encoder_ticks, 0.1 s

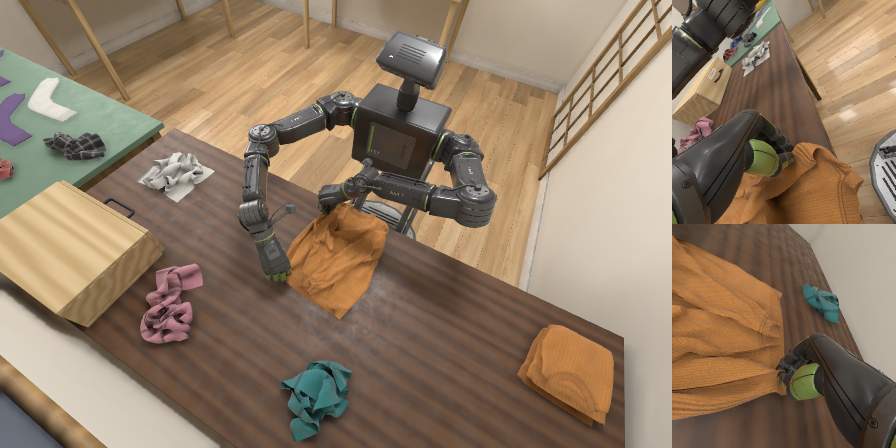R joints 89 29 -87 64 105 -58 -30, 618 -110 24, 0 -1 -100, 50 86 -1, 0, tips 15 48 120, 21 58 125, 3 54 124, -13 51 122, -27 53 109. L joints 109 18 -105 116 87 -38 25, 340 -97 49, 0 -3 -100, -19 98 -3, 0, tips 15 -39 124, 21 -52 126, 3 -49 125, -13 -47 122, -28 -49 109. Torso joints 244. Base. Camera 910 191 886, -51 -23 -83, -48 88 5
3056,2382,1055,2781,3242,1383,1712,0,15,48,120,21,58,125,3,54,124,-13,51,122,-27,53,109,3285,2253,854,3372,3033,1619,2329,0,15,-39,124,21,-52,126,3,-49,125,-13,-47,122,-28,-49,109,244,0,0,2048

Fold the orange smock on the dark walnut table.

3077,2356,1049,2755,3239,1347,1727,0,21,76,103,20,34,114,5,45,119,-13,51,122,-27,53,109,3285,2253,854,3372,3033,1619,2330,0,21,-80,100,19,-27,114,5,-38,118,-13,-47,122,-28,-48,109,245,0,0,2048
